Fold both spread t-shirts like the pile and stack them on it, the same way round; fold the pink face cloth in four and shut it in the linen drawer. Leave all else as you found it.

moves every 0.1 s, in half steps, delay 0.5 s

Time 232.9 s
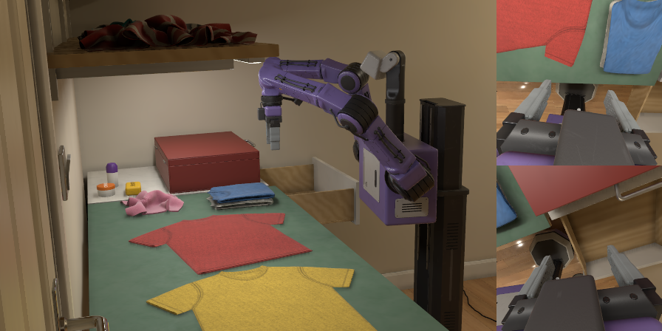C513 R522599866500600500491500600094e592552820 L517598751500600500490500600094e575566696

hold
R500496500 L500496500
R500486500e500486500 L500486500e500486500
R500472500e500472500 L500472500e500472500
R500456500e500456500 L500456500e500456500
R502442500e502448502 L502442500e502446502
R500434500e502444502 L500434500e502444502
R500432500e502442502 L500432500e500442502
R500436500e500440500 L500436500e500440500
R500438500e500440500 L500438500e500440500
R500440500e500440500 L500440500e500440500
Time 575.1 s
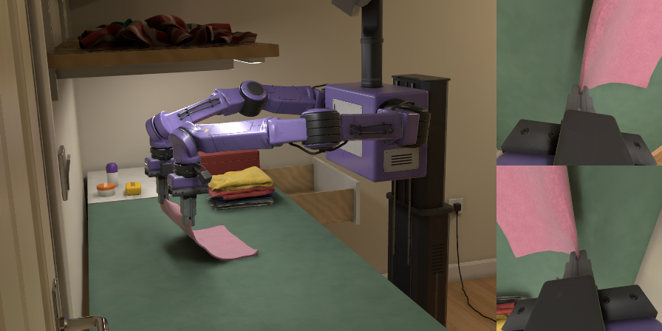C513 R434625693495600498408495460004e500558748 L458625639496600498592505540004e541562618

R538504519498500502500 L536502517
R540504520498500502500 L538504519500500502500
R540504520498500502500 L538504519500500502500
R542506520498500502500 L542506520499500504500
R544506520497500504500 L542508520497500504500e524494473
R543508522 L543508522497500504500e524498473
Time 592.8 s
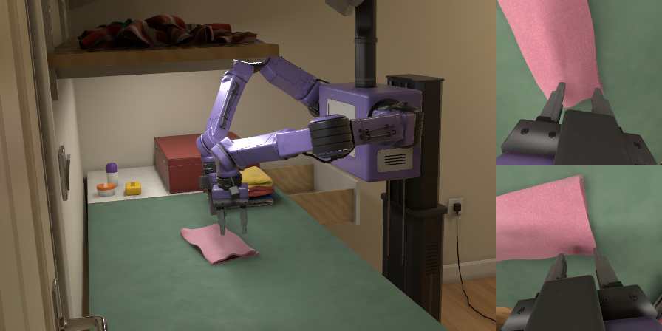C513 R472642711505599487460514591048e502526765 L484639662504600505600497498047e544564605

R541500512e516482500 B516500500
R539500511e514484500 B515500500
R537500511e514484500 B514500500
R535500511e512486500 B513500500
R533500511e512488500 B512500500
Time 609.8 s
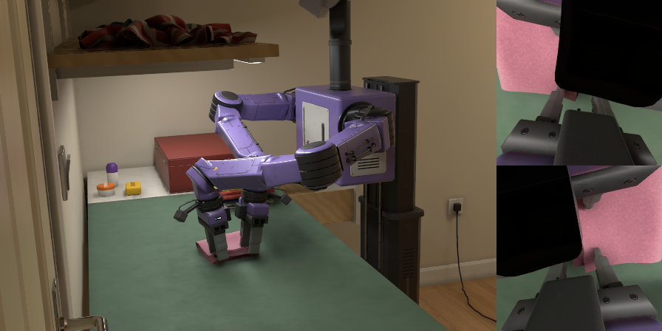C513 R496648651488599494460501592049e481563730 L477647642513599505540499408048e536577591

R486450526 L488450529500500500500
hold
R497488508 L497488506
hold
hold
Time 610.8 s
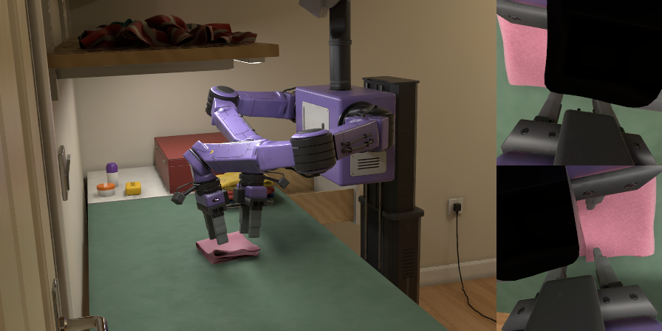C513 R496637650491599486459509591049e478559735 L477637641516599498539492408051e534570592

R488494516498500498500 L511472477501476506500
R485494520499500496500 L513468476503474508500
R483494522499500496500 L514466474503472508500e542492474
R483494522499500496500 L515466476503470508500
R483494524499500496500 L517466478503468508500
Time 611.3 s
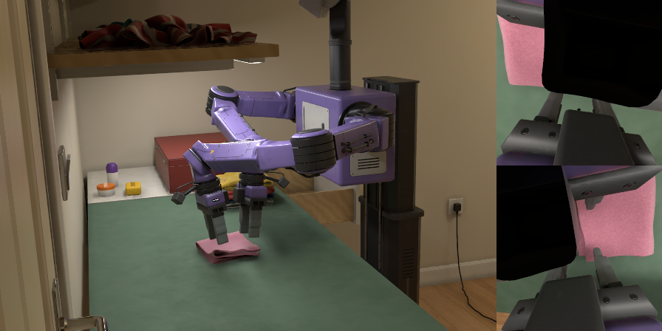C513 R496637651491599486459509591049e478559736 L477636641516599498541492409051e535569591

R483496524497500495500e487504533 L519464482503468508500
R481496524e487506533 L520466489501466508500
R481498524497500495500e487510535 L521466493499466506500
R481498524499500496500e487512537 L523468495499464504500
R480498526499500494500e489508535 L525468497498464502500
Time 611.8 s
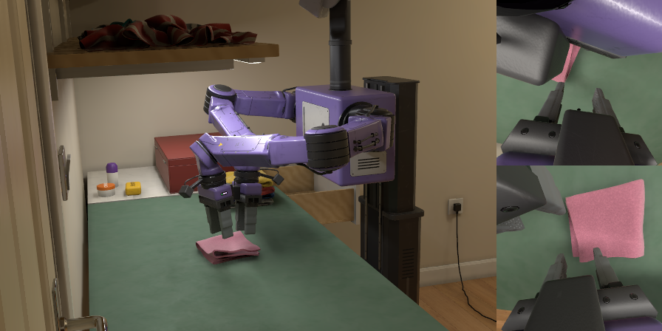C513 R493636655494599485459511591049e476559741 L480631636511599502555496417051e542567587

R480498526499498494500 L527468498498464500500
R478500525 L528468500498464500500
R478500525497500495500 L530468500498462500500
R479500523497500495503 L530468500498462500500
R479502523499500494500 L532470500498462500500
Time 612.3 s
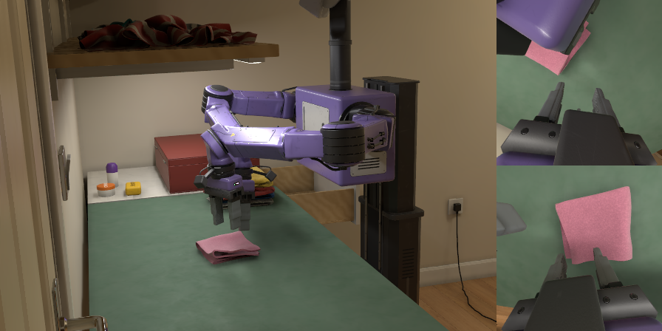C513 R489635659497598483460514590049e473560747 L483624634504600504573500432051e550564583

R479502523499500494500 L532472500496464499500
R479504523 L534472501496464499500
R479506523499500496500e496512530 L534472501498464502500
R479508521499500496500e496514528 L536474501498464502500
R479508521499500494500e496516528 L536476501498466500500
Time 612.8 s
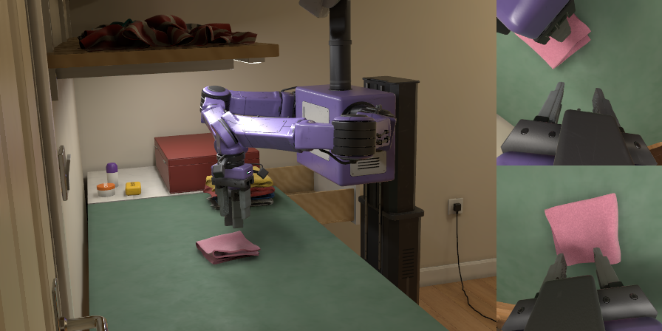C513 R485635664500598481460517590052e472561754 L489618633503600504588500453051e555560581

R479508519e496514526 L536478501498466500500
R479510521501500496500e497514522 L536478503498468500500
R481510520501500496500 L536480503498468500500
R481510518499500496500 L536482503498470500500
R482510516499500496500 L534484503498470500500
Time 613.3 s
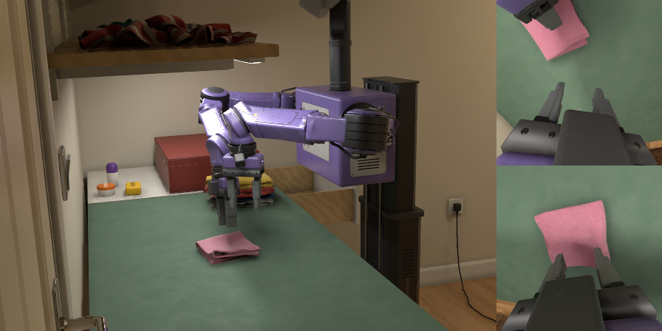C513 R481636669504598480460519590052e471562760 L496612633501600502597500477051e561558580

R482510516 L532486502498474500500
L522490501498482500500
R495504507500500498500
hold
hold
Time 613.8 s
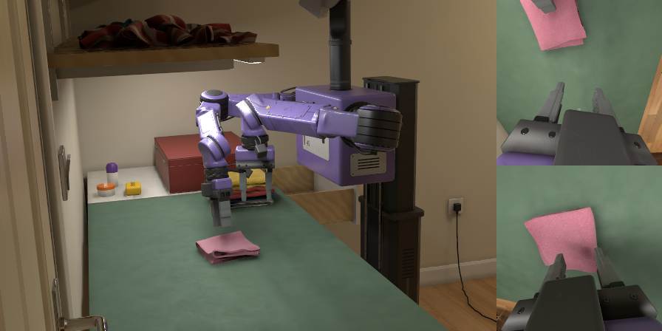C513 R477638672507598480461521590052e470565765 L503608634500600501600500499051e567556579

hold
R500518498
R501536496
R501550494e501530490
R501550494e500530486
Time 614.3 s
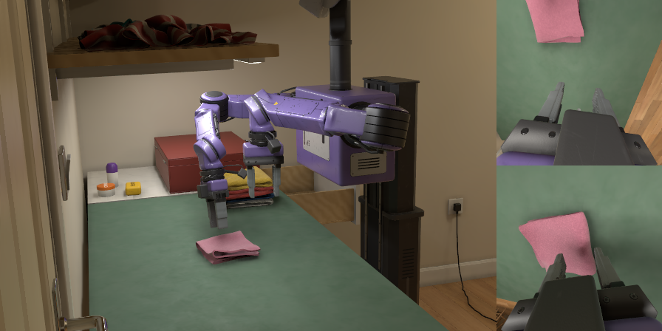C513 R475639674509598480461522589052e470566767 L507606634500600500599500511051e570555579

R501544496502500500500e501530490
R500536500e501520490 Le498504500
R500526500
R500522500
hold
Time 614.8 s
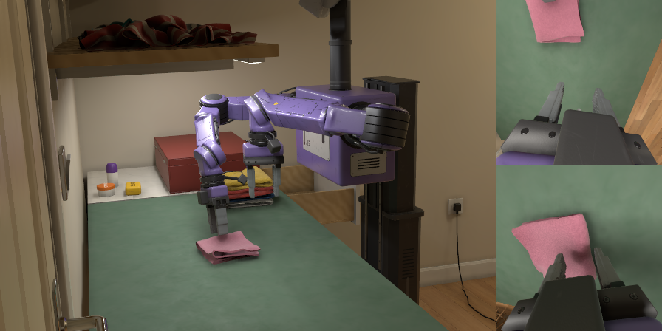C513 R475646674509598480461522590052e470570766 L507606634500600500599500511051e570555579

hold
hold
hold
R500504502504500503500
R500504502506500503496
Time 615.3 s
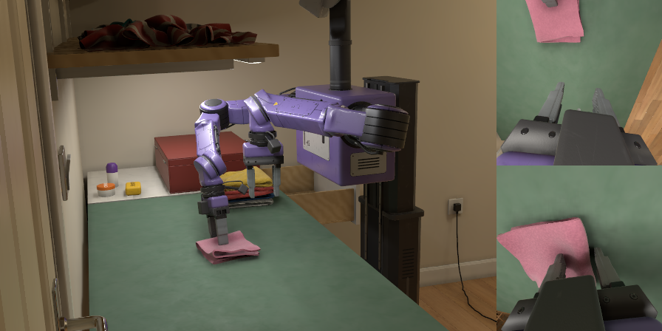C513 R475651674509598481461521590051e470572764 L507606634500600500599500511051e570556579

R500504500504498503500
R500502498500498500493
R503502496496500497500
R503504496494500497490 L500498502
R503504494492500497490
R503504494492500497497
R503502494491500495500 L500500500
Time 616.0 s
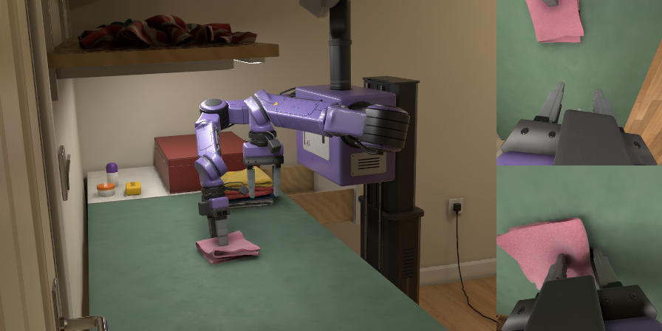C513 R475651673508598482461520590048e470572763 L507606634500600500599500511051e570556579

R503502494491500495493
R503502494489500494500
R503504494487500494493
R503504494485500494500e503526525
R503506496483500492492
